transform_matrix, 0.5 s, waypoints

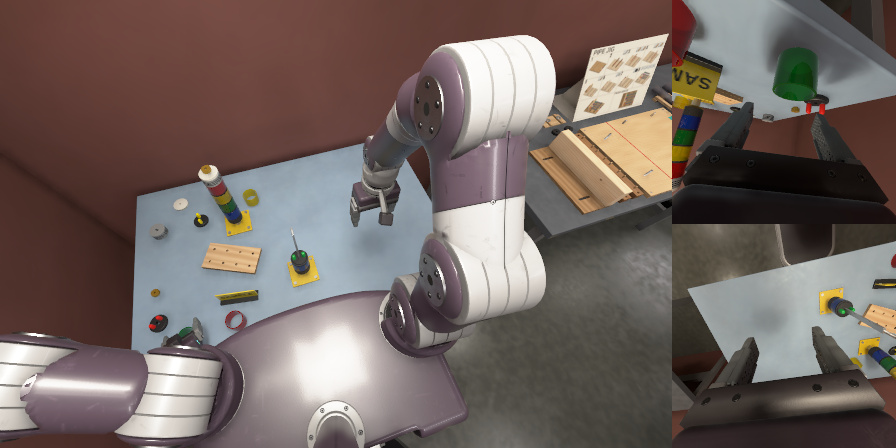R 329 -213 393, 0 0 -100, 0 100 0, 76. L 279 386 84, 73 24 -65, -31 95 0, 82. Base. Camera 4 -18 997, 47 -15 -87, -30 -95 0
right matrix: -1.000 0.003 0.005 0.329 0.003 1.000 -0.002 -0.213 -0.005 -0.002 -1.000 0.393; gripper: 0.076
left matrix: -0.612 -0.315 0.725 0.279 -0.205 0.949 0.239 0.386 -0.763 -0.003 -0.646 0.084; gripper: 0.082
base: 0.000 0.000 0.000

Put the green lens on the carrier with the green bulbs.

right matrix: -1.000 0.003 0.004 0.330 0.003 1.000 -0.003 -0.214 -0.004 -0.003 -1.000 0.392
left matrix: -0.614 -0.327 0.718 0.274 -0.211 0.945 0.250 0.392 -0.760 0.002 -0.650 0.081
base: -0.001 -0.001 0.000
